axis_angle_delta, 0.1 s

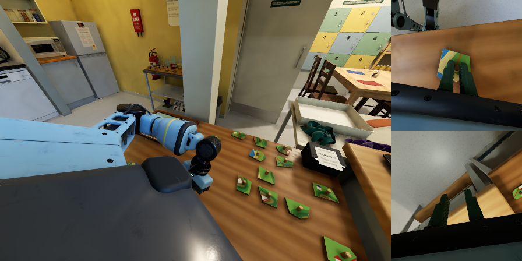R 384 -366 241, 0 0 -100, 0 100 0, 30. L 264 281 32, -50 -5 -86, -10 99 1, 12. Base. Head 56 38. Camera 167 71 512, 45 65 -61, 83 -56 0

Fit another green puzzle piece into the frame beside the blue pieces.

right position: 0.0 0.0 0.0
left position: 0.1 0.2 1.5; rotation: 0.00 0.00 -1.00 0.5; gripper: 0.0
base: 0.0 0.0 0.0
head: -0.1 0.0
